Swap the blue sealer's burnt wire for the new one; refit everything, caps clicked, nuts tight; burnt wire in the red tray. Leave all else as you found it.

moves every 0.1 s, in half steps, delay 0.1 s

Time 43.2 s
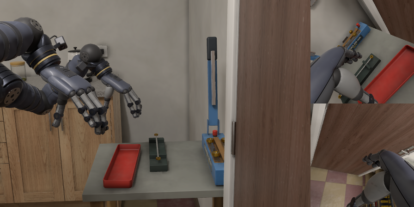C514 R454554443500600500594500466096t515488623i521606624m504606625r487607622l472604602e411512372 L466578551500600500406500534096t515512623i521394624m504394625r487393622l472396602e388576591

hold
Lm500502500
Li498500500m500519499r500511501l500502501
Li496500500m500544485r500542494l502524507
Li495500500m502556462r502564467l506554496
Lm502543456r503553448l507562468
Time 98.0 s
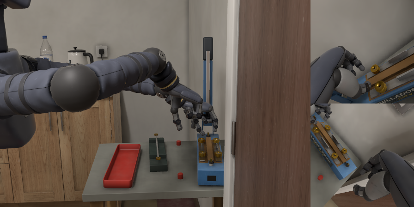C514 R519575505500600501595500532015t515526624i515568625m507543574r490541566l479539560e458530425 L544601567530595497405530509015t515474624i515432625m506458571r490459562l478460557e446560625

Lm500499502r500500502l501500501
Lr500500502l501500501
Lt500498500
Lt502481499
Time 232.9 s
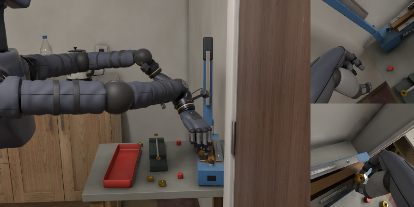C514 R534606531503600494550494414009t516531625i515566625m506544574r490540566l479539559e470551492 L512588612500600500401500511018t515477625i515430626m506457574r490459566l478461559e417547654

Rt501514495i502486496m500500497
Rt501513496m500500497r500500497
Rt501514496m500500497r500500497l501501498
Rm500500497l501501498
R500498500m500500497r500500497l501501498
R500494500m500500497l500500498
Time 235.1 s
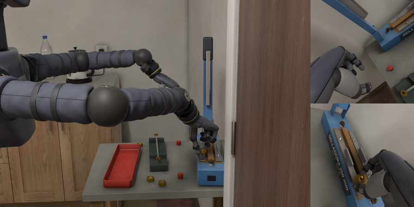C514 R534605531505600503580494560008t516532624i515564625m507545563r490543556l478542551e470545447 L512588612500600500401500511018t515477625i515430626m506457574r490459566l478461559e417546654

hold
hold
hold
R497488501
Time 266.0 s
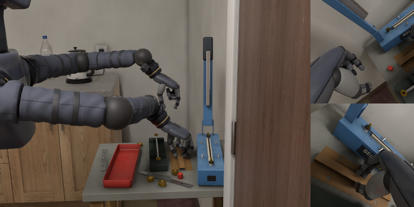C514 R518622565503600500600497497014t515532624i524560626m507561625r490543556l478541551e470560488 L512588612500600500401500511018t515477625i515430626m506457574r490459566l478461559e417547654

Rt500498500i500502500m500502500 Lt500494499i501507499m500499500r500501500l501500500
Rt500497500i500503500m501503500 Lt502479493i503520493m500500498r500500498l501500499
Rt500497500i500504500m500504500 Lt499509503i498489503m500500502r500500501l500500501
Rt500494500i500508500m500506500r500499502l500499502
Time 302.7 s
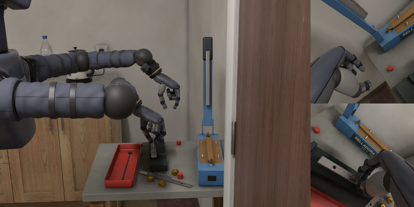C514 R497605556502600500600498500000t516541623i523555625m506556624r489543556l478542551e473549476 L512588612500600500401500512012t515472624i516434625m506456574r490460566l479461560e417546654

R607486479501506498500
R608486477501506498500
R608486477501506498500
R607486479501506498500
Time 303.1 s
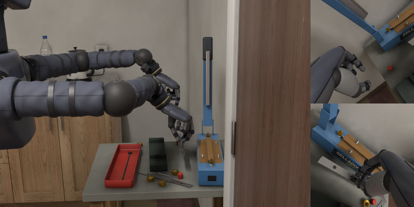C514 R521602551501600499600499495000t516540623i523555625m506556624r489543556l478542551e473547475 L512588612500600500401500512012t515472624i516434625m506456574r490460566l479461560e417546654

R601488481501506498500
R592492483501506498500
R565508488501504498500
R536520494
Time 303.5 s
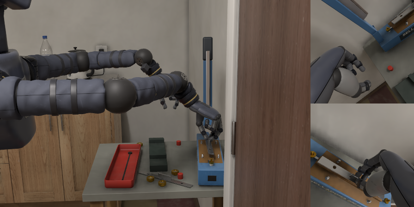C514 R544600547501600500600499491000t516541623i523555625m506556624r489543556l478542551e473547482 L512588612500600500401500512012t515472624i516434625m506456574r490460566l479461560e417546654

R514516498501502498500
hold
hold
hold
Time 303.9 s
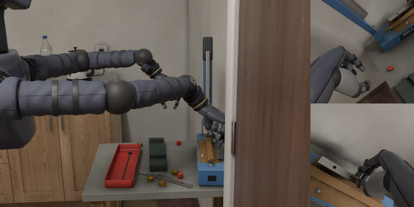C514 R549603546502600500599498489000t516541623i523555625m506556624r489543556l478542551e472549485 L512588612500600500401500512012t515472624i516434625m506456574r490460566l479461560e417546654

R499500502497502497500
R497500501496504494500
hold
hold
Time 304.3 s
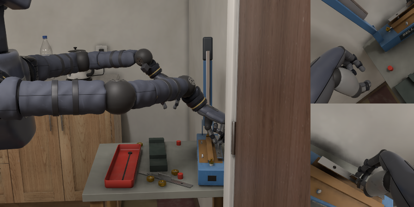C514 R549603546504600499599496488000t516540623i523555625m506556624r489543556l478542551e472549486 L512588612500600500401500512012t515472624i516434625m506456574r490460566l479461560e417546654

R500502500
R500506500
R500510500t502508498i499494498m500496498
R500512500
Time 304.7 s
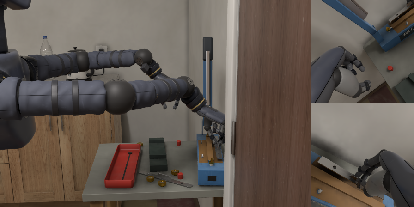C514 R549604546505600499599495487000t516540623i523555625m506556624r489543556l478542551e472549486 L512588612500600500401500512012t515472624i516434625m506456574r490460566l479461560e417546654

R498512499
R498510499
R500508500t501509497m500495498
R500504500
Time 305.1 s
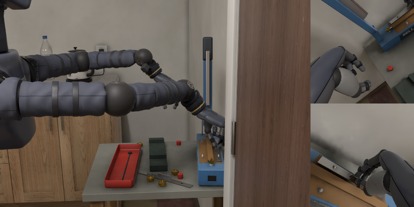C514 R549606546505600499599495487000t517540623i524555625m506556624r489543556l478542551e472550486 L512588612500600500401500512012t515472624i516434625m506456574r490460566l479461560e417546654

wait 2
R500504500t500505499i499497499m500498499
Rt500501500i500501500m499500500
Rt500499500i500502500m500502500
Rt500497500i500503500m500503500
hold
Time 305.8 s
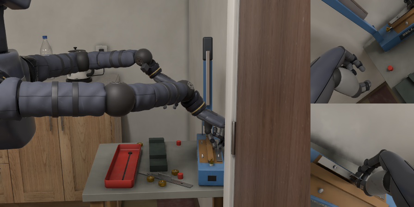C514 R549607546505600499599495487002t516539624i524556625m506557624r489543556l478542551e472551486 L512588612500600500401500512012t515472624i516434625m506456574r490460566l479461560e417546654

hold
R498486499i500502500r500498502l500499501
R495464497500498500500t500499500
R481460489500486500500t499498500r500499504
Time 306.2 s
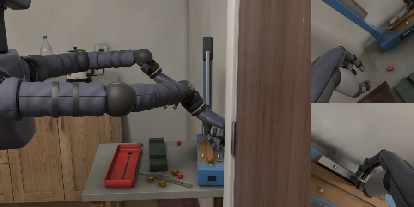C514 R549606546505600499599495487006t516537624i523558625m506559624r489542556l478542551e472550486 L512588612500600500401500512012t515472624i516434625m506456574r490460566l479461560e417546654

R454478475499468502500t499497501m500501501r500500503l501498505e508496407
R434496461501456503500r500500506l501499504e504504381
R419508451501446503500
R405518449499436502500r500499504l500500502
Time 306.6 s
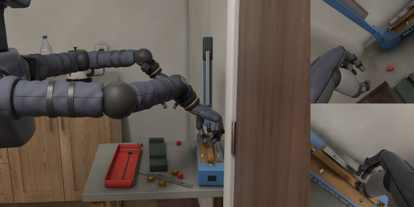C514 R540601541504600499600496508010t515534624i524560625m506560625r490541561l478540555e473548468 L512588612500600500401500512012t515472624i516434625m506456574r490460566l479461560e417545654

R398524448500432504500r500500502
R397526446500432504500r500500502l500500502
R401526448500434504500
R406526450500436504500l501500502
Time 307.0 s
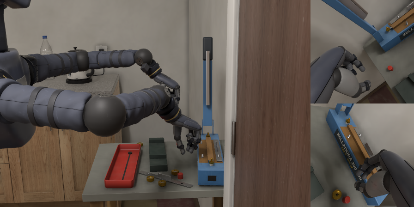C514 R518605530503600501584497555011t515534625i524560625m506560625r490540565l478540557e467550441 L512588612500600500401500512012t515472624i516434625m506456574r490460566l479461560e417546654

R431534464501454503500r500500501
R463540481499474502500
R485530493499488502500
hold
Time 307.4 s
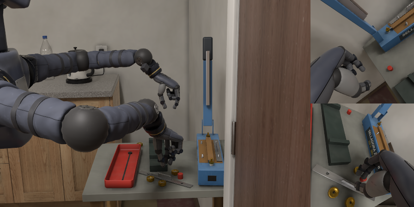C514 R503612522502600501560498580011t515534625i523560625m506560625r490540566l479539559e460552427 L512588612500600500401500512012t515472624i516434625m506456574r490460566l479461560e417546654

hold
hold
R498518499
R500536500
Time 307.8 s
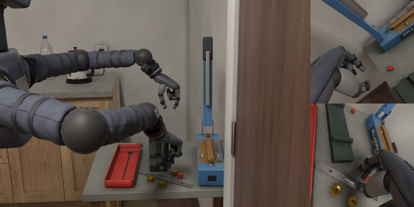C514 R503613522501600501559498581011t515534625i523560625m506560625r490540566l479540559e460553427 L512588612500600500401500512012t515472624i516434625m506456574r490460566l479461560e417546654

R500536500
R500526500
R498514499
hold
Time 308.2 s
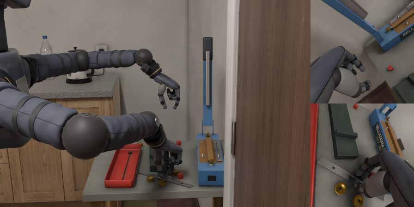C514 R503620522501600501559498581011t515534625i524560625m506560625r490540566l479540559e460556428 L512588612500600500401500512012t515472624i516434625m506456574r490460566l479461560e417546654

hold
hold
Rt500506500i500495500m500495500
hold
R500500500t500506500i500495500m500495500
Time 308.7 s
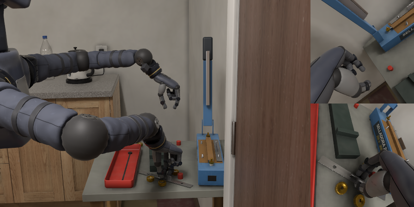C514 R503621522501600501559498581009t515535625i524559625m506559625r490540566l479540559e460556428 L512588612500600500401500512012t515472624i516434625m506456574r490460566l479461560e417546654

Rt500504500i500495500m500495500
Rt500503499i500498500m500499500
Rt500508497i499497498m500497498r500500499
Rt501513495i499496498m499496497r500500497l500500497
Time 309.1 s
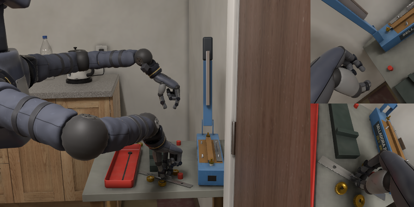C514 R503621522501600501559498581001t515538625i524554626m507554626r490540566l479540559e460556428 L512588612500600500401500512012t515472624i516434625m506456574r490460566l479461560e417546654

Rt501515495i499495498m499494497
R500492500i499494498r500500497l501500497
R500480500r500500497l501501498
R500462500l501501498
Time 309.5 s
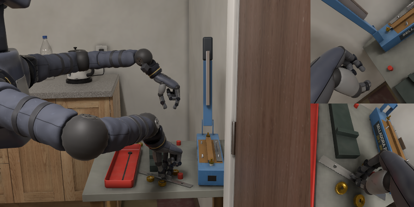C514 R503621521501600501559498581000t515540624i524555626m506555625r490540563l479540556e460556428 L512588612500600500401500512012t515472624i516434625m506456574r490460566l479461560e417546654

R500446500r500500497l500500498
R509432509500508500500l500500498
R527426522500524500500i498493497r500501497l500500498
R549440538500544500500
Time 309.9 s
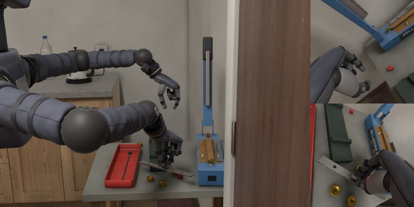C514 R504610522501600501561498579000t515540624i524555626m506555626r490540560l479540554e461551427 L512588612500600500401500512012t515472624i516434625m506456574r490460566l479461560e417546654

R568470553499560502500r500501497l500501498
R577488562500570500500
R579494563500574500500e539494620
R577494562499572497500t502513495r500501499l500501499e531492629 Le499504502
